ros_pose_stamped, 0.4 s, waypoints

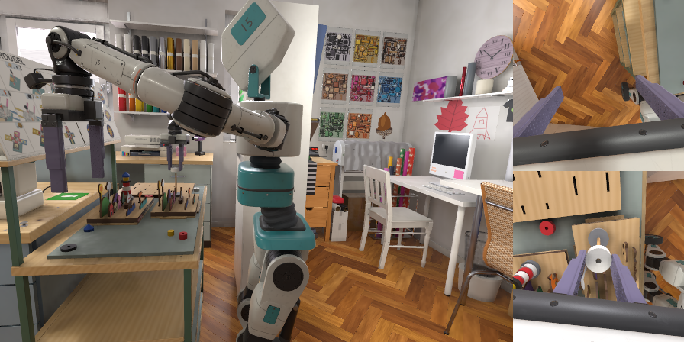R 451 -372 183, 0 1 -100, -99 16 0, 43. L 455 420 288, 0 0 -100, 0 -100 0, 128. Base. Camera 121 1007 416, -5 -98 -17, -100 4 4
right_pose: {position: {x: 0.4507, y: -0.3724, z: 0.1829}, orientation: {x: -0.649, y: 0.761, z: 0.002, w: 0.003}}
right_gripper: {position: 0.0428}
left_pose: {position: {x: 0.4554, y: 0.4195, z: 0.2884}, orientation: {x: 1.000, y: 0.000, z: 0.000, w: 0.000}}
left_gripper: {position: 0.1280}
base: {forward: 0.0000, left: 0.0000, turn_left: 0.000}

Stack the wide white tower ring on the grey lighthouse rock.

right_pose: {position: {x: 0.4512, y: -0.3782, z: 0.1790}, orientation: {x: -0.648, y: 0.761, z: 0.000, w: 0.001}}
right_gripper: {position: 0.0331}
left_pose: {position: {x: 0.4556, y: 0.4198, z: 0.2883}, orientation: {x: 1.000, y: 0.000, z: 0.000, w: 0.000}}
